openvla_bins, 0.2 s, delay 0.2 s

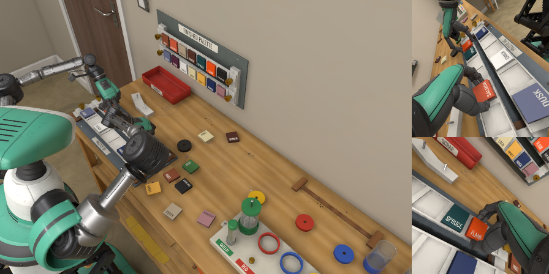R -255 4 1349, 1 68 73, 73 -51 46, 49, tips 15 13 124, 24 78 125, 6 78 125, -10 43 56, -22 42 51. L -416 -122 1467, 2 69 73, -68 -52 51, 45, tips 15 -18 124, 24 -78 125, 6 -78 125, -10 -43 56, -22 -42 51. Base. Camera 1042, -1 -68 -73

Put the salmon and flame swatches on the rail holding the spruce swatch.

128 128 128 128 128 128 159 128 127 128 128 129 128 128 130 128 128 127 131 128 127 130 128 128 128 129 128 128 153 128 130 128 128 127 128 128 126 128 128 129 131 128 128 131 128 128 128
